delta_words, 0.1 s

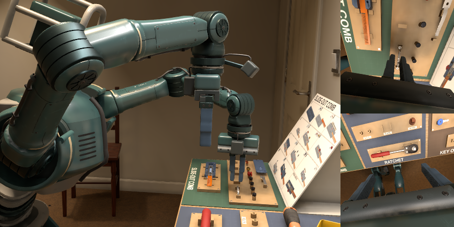R 74 182 802, 0 100 0, -8 0 -100, 110. L 197 378 1112, 0 100 1, 97 0 -25, 13. Base. Camera 432, 0 18 98, 100 -2 0

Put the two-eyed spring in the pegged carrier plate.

R right 0 L right 4 down 12 near 13 ccw 8
